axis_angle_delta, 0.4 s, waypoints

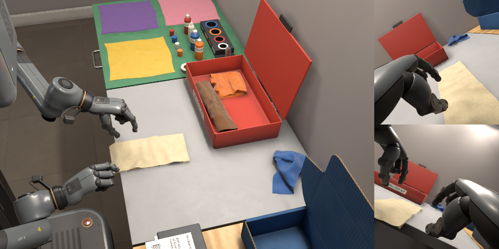R 285 -139 55, 74 27 -62, 65 -2 76, 25, tips 16 18 124, 26 75 125, 6 44 75, -13 40 66. L 357 13 78, 32 -19 -93, -94 3 -33, 26, tips 17 -17 124, 26 -75 125, 6 -44 74, -13 -41 66. Base. Camera 300 -844 971, 20 67 -72, 96 -28 1

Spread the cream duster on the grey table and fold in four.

right position: -1.2 4.1 -3.5; rotation: 0.19 -0.95 0.26 9.0; gripper: 2.5; thumb: 0.0 -0.1 0.0; index: 0.0 -0.1 0.0; middle: 0.0 0.0 0.0; ring: 0.0 0.0 0.0
left position: -6.7 1.5 -2.5; rotation: -0.34 -0.92 -0.20 25.6; gripper: 2.5; thumb: 0.0 0.0 0.0; index: 0.0 -0.1 0.0; middle: 0.0 0.0 0.0; ring: 0.0 0.0 0.0
base: 0.0 0.0 0.0
